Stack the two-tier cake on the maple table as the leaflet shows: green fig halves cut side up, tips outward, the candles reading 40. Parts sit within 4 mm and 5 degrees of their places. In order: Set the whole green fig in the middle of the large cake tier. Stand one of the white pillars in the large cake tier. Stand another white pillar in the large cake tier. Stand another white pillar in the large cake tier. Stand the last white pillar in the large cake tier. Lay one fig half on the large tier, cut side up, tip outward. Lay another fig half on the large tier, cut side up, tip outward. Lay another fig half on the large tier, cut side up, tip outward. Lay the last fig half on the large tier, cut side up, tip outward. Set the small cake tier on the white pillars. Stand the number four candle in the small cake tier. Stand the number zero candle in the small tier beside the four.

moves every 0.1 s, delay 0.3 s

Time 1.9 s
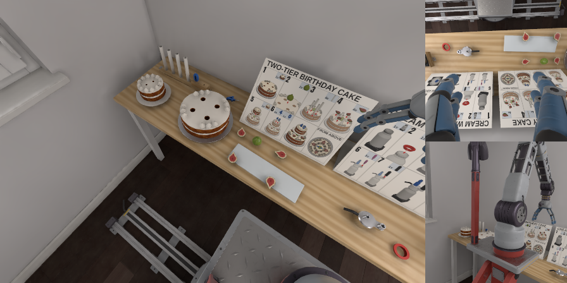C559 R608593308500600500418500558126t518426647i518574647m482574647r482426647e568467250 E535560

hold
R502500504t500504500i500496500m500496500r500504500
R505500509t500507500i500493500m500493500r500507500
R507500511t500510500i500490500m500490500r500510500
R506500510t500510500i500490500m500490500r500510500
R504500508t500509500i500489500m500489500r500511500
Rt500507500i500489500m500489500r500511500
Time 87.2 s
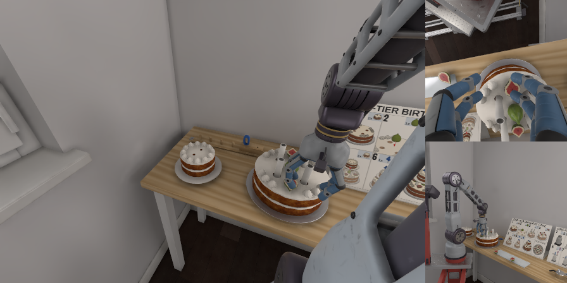C534 R563587326499600501421499561052t518466646i518534646m482534647r482466646e531470257 E474534

R537505472499539499500
R536506475499539499500
R535508477499539499500
R535509479499539499500
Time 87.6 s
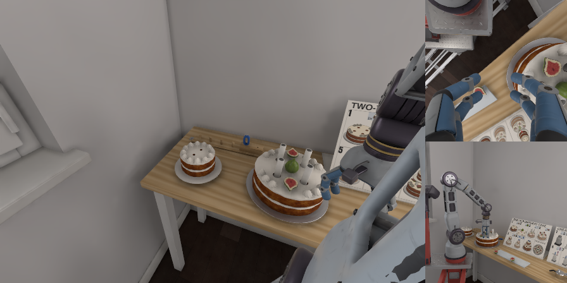C534 R579587313499600501464499593052t518466646i518534646m482534647r482466646e527470257 E474534

R535510480499539499500
R536511481499538500500
R536512483499538500500
R537513484499539499500
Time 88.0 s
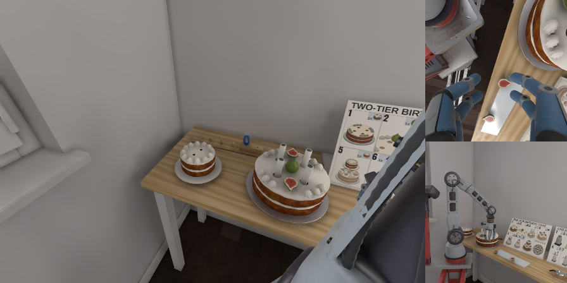C534 R593591304499600500519500598052t518466646i518534646m482534647r482466646e532470263 E474534

R537513485500539499500
R539514486500538499500
R540515487499538499500
R543517488499538499500
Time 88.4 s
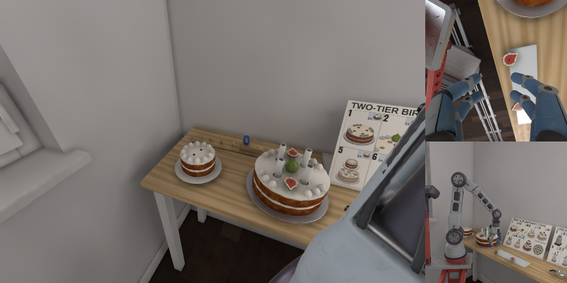C534 R608596297499600501568500573052t518466646i518534646m482534647r482466646e545470269 E474534

R546518489500538499500
R548518492500535499500
R546517494500531500500
R538514496500522500500
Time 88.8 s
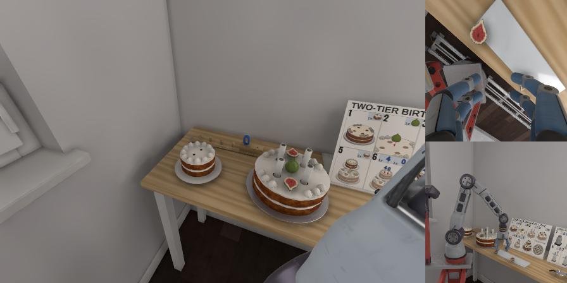C534 R626603292500600500597500526052t518466646i518534646m482534647r482466646e563474273 E474534

R527510498500514499500
R513505500
hold
R500500500
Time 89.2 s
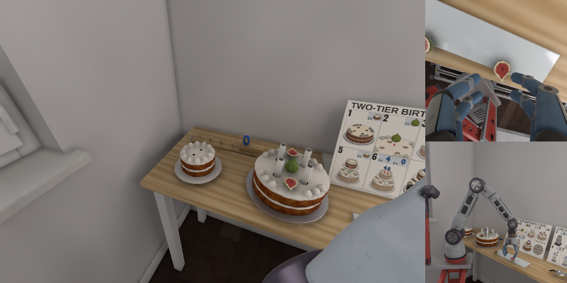C534 R642609291499600500600501492052t518466646i518534646m482534647r482466646e578480275 E474534

R500500500500500500500
hold
hold
R500508502
R500516505
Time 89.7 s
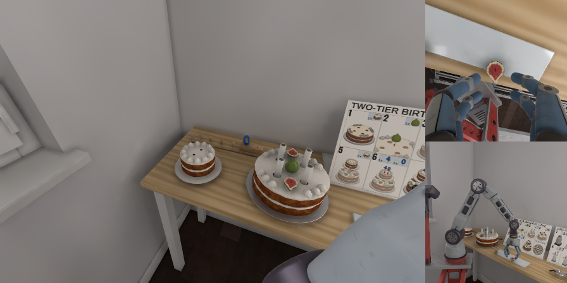C534 R643609291500600500600500490052t518466646i518534646m482534647r482466646e579480275 E474534

R499521504
R499519501t500501500i500499500m500498500r500502500
R500512500t500505500i500495500m500495500r500505500
Rt500508500i500492500m500491500r500508500
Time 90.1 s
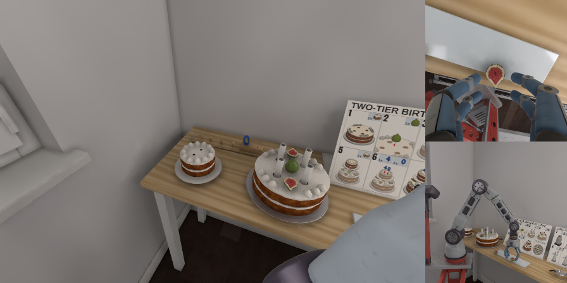C534 R643614292500600500600500490052t518466646i518534646m482534647r482466646e582482276 E474534

Rt500511500i500489500m500489500r500511500
Rt500511500i500489500m500489500r500511500
R500500500t500503499i500496499m500495499r500505499
Rt500505498i500491497m500494497r500506498
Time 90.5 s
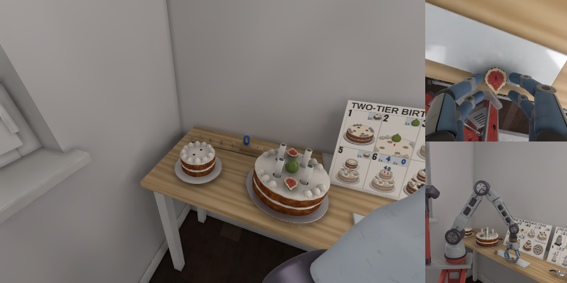C534 R643617292500600500600500490038t518473647i518527646m482526647r482473646e585483277 E474534

Ri500490497m500495498r500505498
Rt500509498i500488497m500493498r500507498
hold
hold
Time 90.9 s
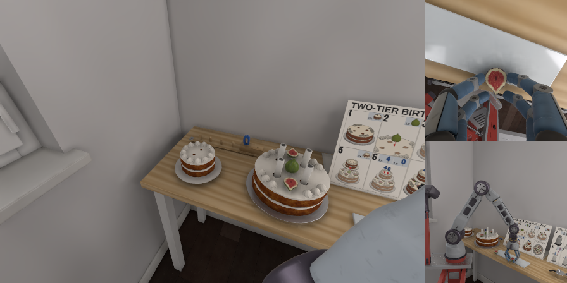C534 R643617292500600500600500490035t518475646i518525646m482518645r482481645e585483277 E474534

hold
hold
R499491501500499500500
R496482504500498500500
R486478514500494500500
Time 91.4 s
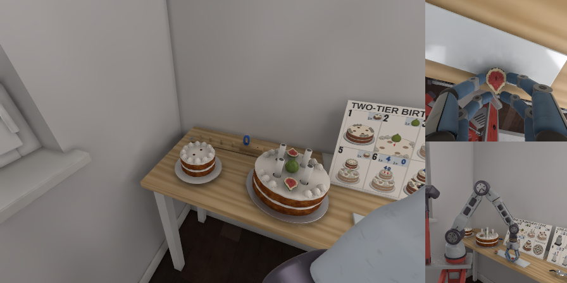C534 R643617292500600500600500490033t518476646i518525646m482514644r482486644e585483277 E474534

R474480526500490500500
R463480537500484500500
R455480543500479500500
R452481546500475500500
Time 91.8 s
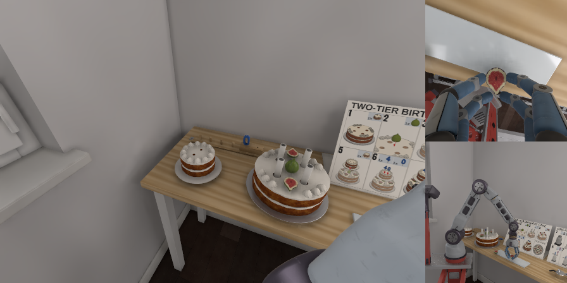C534 R639611296500600500600500496033t518476646i518525646m482513644r482486644e576479277 E474534

R451481547500472501500
R451481548500469501500
R451482548500467501500
R451482548500465501500
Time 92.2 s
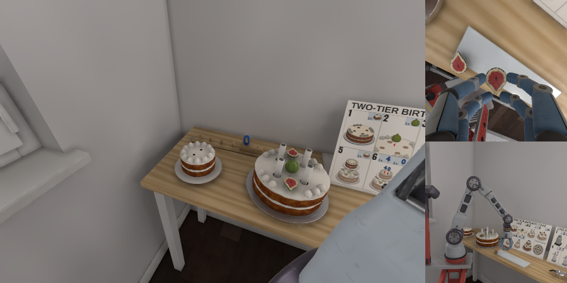C534 R621603313501600500596499527033t518476646i518525646m482513644r482486644e560474280 E474534

R452483547501464501500
R453485545501465501500
R457489541500468501500
R467495533500477501500
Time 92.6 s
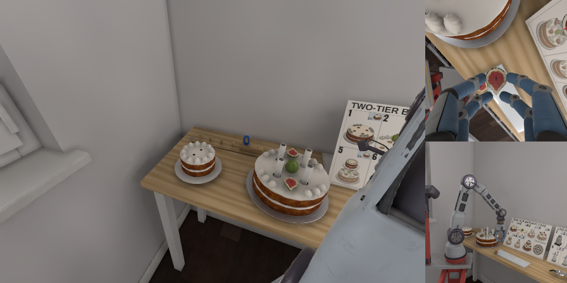C534 R601595333501600499573500569033t518476646i518525646m482513644r482486644e549472281 E474534

R478500522501486501500
R489502512501493501500
hold
hold
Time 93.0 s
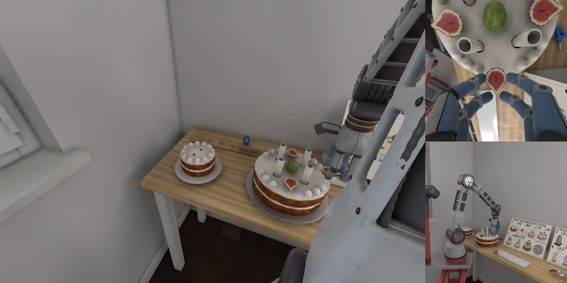C534 R585591348501600499541501591033t518476646i518525646m482513644r482486644e546472284 E474534

hold
hold
R500505501500499500500
R500511502500498500500
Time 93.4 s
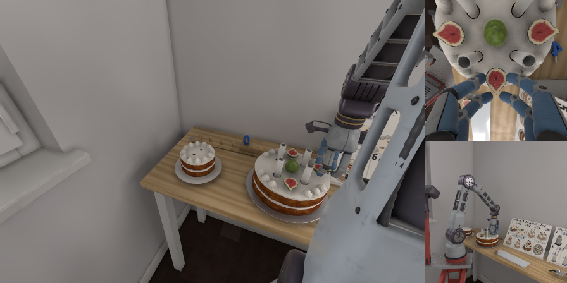C534 R583592350500600500537500593033t518476646i518525646m482513644r482486644e546472285 E474534

R500513502
R500511500
R499507500
hold
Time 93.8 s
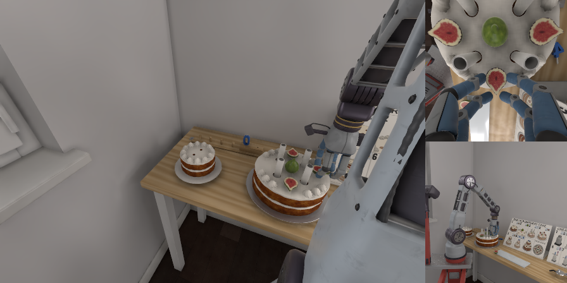C534 R583595351500600500535500594033t518476646i518525646m482513644r482486644e547473287 E474534

R500500500
hold
hold
hold
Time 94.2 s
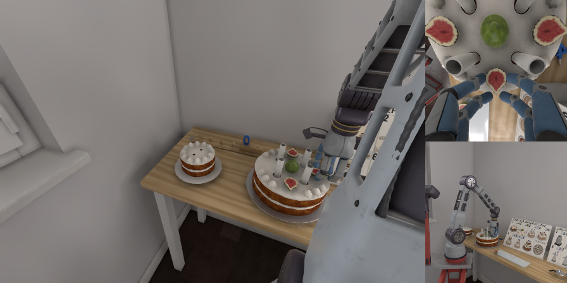C534 R583597351500600500535500594033t518476646i518525646m482513644r482486644e548473288 E474534

Rt500504499i500494499
Rt500499500i500499500
Ri500501500m500501500r500499500
hold
Rt500499500i500501500m500502500r500498500
Ri500501500m500502500r500498500
Rt500495500i500505500m500506501r500494501
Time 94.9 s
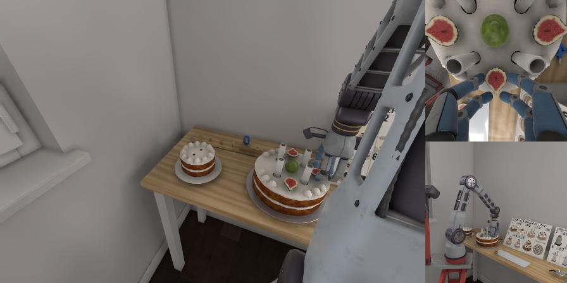C534 R583597350500600500535500594036t518474647i518527646m482514644r482486644e548473288 E474534

R500499500t500493500i500507500m500513502r500487502
R500492500t500495500m500514502r500487502
R500485500t500498500i500503500m500511502r500489502
R500482500t500501500i500499500m500506501
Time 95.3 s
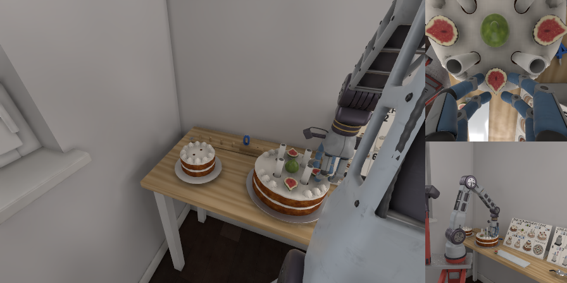C534 R583597350500600500535500594045t518470647i518531647m482519645r482480645e548473288 E474534

R500484500m500503501
R500490500m500502500
Rr500499500
hold
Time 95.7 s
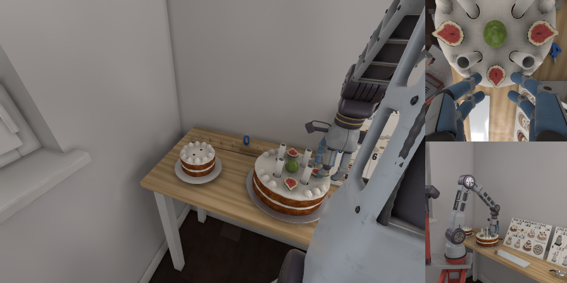C534 R583590350500600500535500594048t518468647i518533647m482530646r482470647e546472284 E474534

hold
R506499491500506500500t500497500i500502500m500503500r500497500
R512499481500514500500
R517502472500524500500
R519508468500532500500
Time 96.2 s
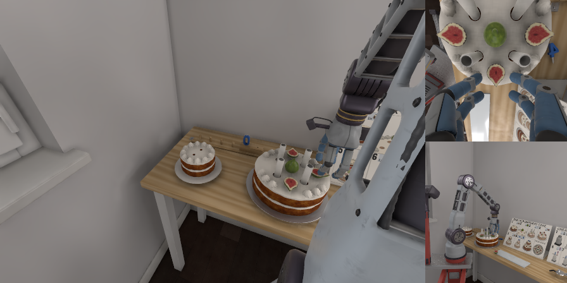C534 R583589350500600500536500593047t518469647i518532647m482531646r482469647e545472283 E474534

R520513466500536500500
R520518468500537500500
R519522468500537500500
R519525467499537500500
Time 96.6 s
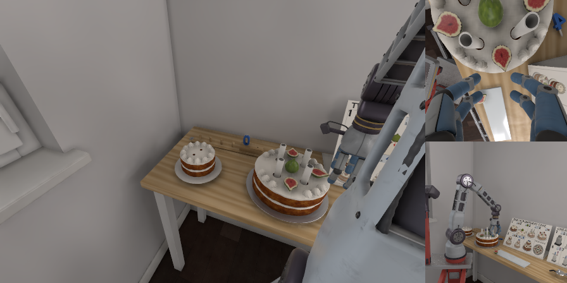C534 R590591338500600500568500574052t518466647i518534646m482534646r482467646e546471279 E474534

R519528467499534499500
R519529469499530499500
R515524475500522499500
R510517483500513500500
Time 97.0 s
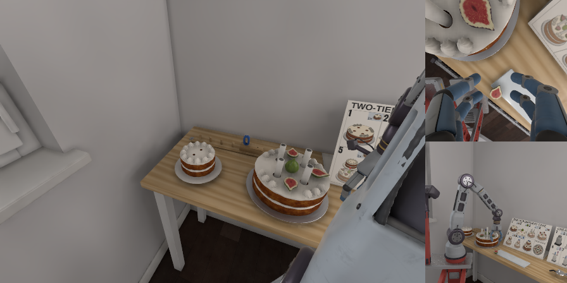C534 R598601325499600500596501529052t518466647i518534646m482534646r482466646e551472279 E474534

R505509491500506500500
hold
hold
hold
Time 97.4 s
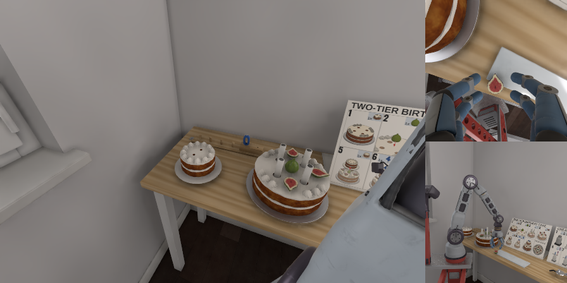C534 R604610316499600500600501501052t518466647i518534646m482534646r482466646e557474281 E474534

hold
R497507502500499499500
R495514504500498499500
R496518503
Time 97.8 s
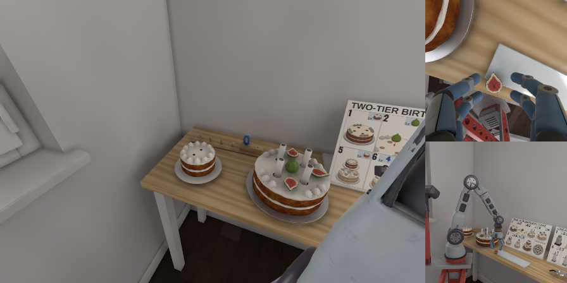C534 R604610315500600500600500500052t518466647i518534646m482534646r482466646e557474281 E474534

R499517501t500502500i500498500m500499500r500502500
R500511500t500505500i500495500m500495500r500505500
Rt500509500i500492500m500492500r500508500
Rt500511500i500489500m500489500r500511500
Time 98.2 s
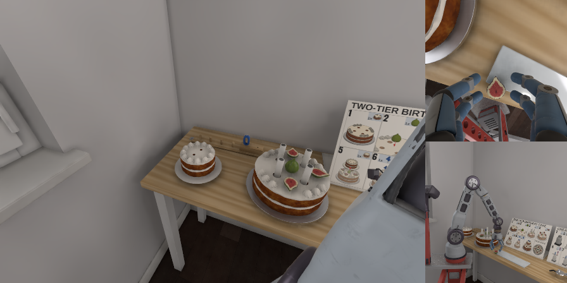C534 R603616316500600500600500502052t518466647i518534646m482534646r482466646e561475285 E474534

Ri500492500r500508500
Rt500503499i500495499m500495499r500505499
Rt500503498i500493497m500491497r500509497
Rt500503498r500510497
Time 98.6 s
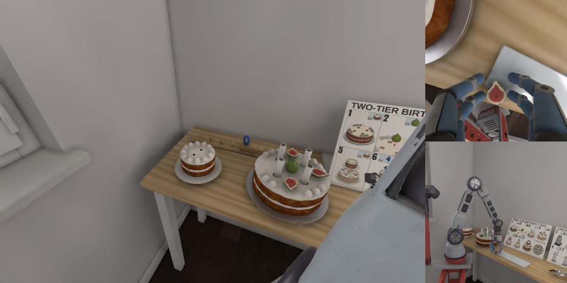C534 R603617316500600500600500502033t518476647i518525647m482527647r482474647e562476285 E474534

Rr500509497
Ri500498500
hold
hold
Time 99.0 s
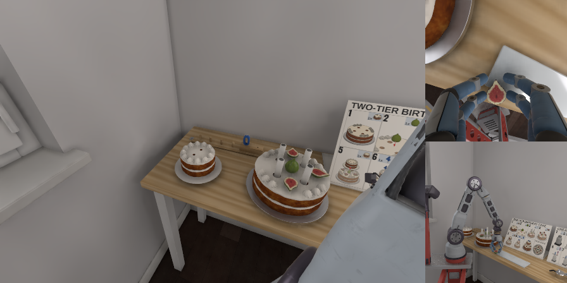C534 R603617316500600500600500502022t518480645i518518644m482525646r482475646e562476285 E474534

hold
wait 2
R500486500
R500469500
R499450501500499500500
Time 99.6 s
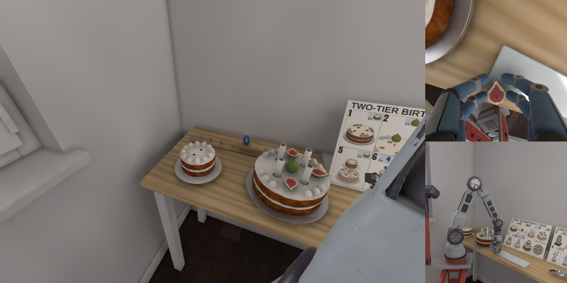C534 R603617316500600500600500502020t518481645i518517644m482525646r482476646e562476285 E474534

R498439503500497501500
R496431506500496500500
R493430509499494500500
R488431513499491500500
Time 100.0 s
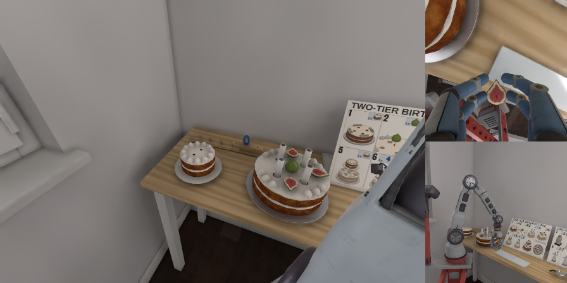C534 R602602317500600500600499503020t518481645i518517644m482525646r482476646e549471275 E474534

R484433517500488501500
R477436523500485501500
R471441528499482501500
R464450534499479501500
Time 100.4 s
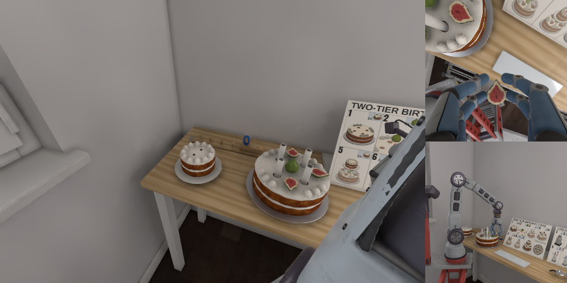C534 R599574321501600500599499514020t518481645i518517644m482525646r482476646e534470264 E474534

R458460539500476501500
R451473544500474501500
R447486546500472501500
R446503546500472501500
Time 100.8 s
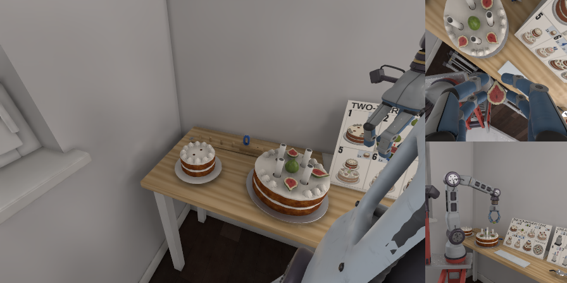C534 R586551333501600500592500540020t518481645i518517644m482526646r482476646e531470259 E474534

R446518544500473501500
R449533540500476501500
R454544534501479501500
R462555528501482501500
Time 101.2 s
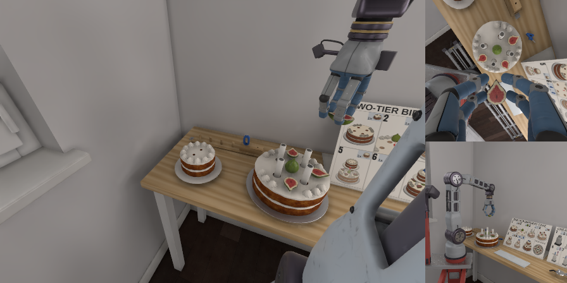C534 R564547351501600499570500571020t518481645i518517644m482526646r482476646e534470265 E474534

R469562521501485501500
R476566515500489501500
R483563509501492501500
R490552504501495501500
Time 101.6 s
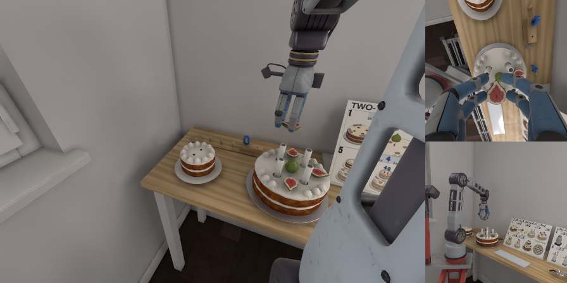C534 R547565364501600499547500588020t518481645i518517644m482526646r482476646e536471279 E474534

R495536501
R498520500500499500500
hold
hold
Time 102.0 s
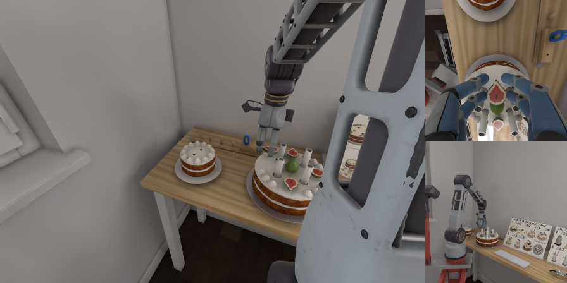C534 R541588367500600500538500593020t518481645i518517644m482525646r482476646e536473291 E474534

hold
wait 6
R500505501500501500500
R500511501500502500500
R500513501500502500500
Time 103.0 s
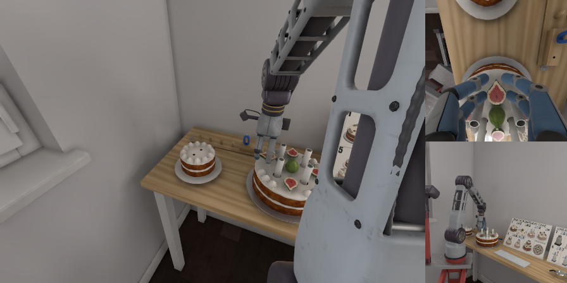C534 R541591367500600500537500593020t518481645i518517644m482525646r482476646e536473292 E474534

R500511500
R500506500
hold
R500500500
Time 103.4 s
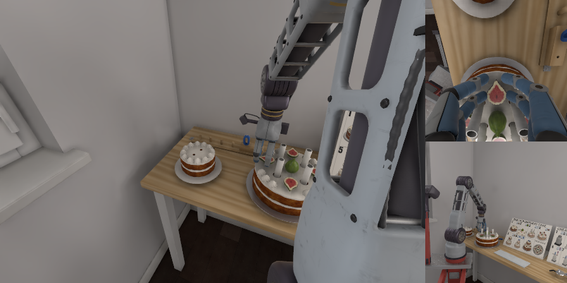C534 R541596367500600500539500592020t518481645i518517644m482525646r482476646e536474295 E474534

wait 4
Rt500499500i500501500r500507498
Rt500495501i500506501m500497499r500502499
Rt500490501i500512502m500503500r500496500
Rt500489502i500514502m500506501r500493501
Rm500506501r500493501
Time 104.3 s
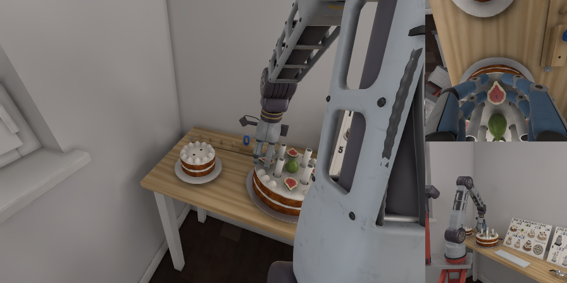C534 R541597367500600500539500592022t518480645i518518644m482525646r482475646e536474295 E474534

Rr500495501
Rm500502500r500498500
R500499500
R500492500
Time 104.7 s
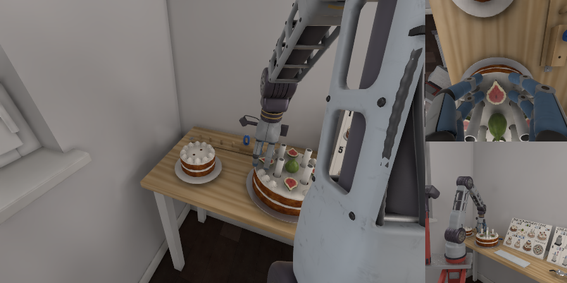C534 R541597367500600500539500592046t518469647i518531646m482531647r482468647e536474295 E474534

R500485500
R500482500
R500484500
R500490500
hold
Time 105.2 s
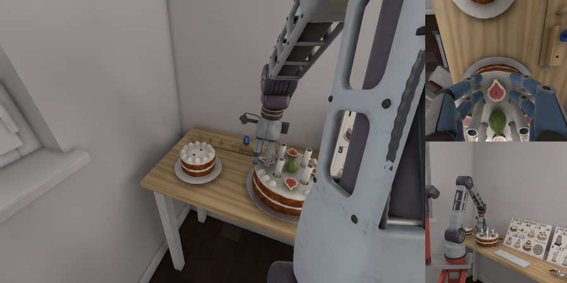C534 R541593367500600500539500592047t518469647i518531646m482532647r482468647e536473292 E474534

hold
hold
R489498504500501500500t500496500i500503500m500503500r500497500
R477496508500502500500t500493500i500507500m500506500r500494500
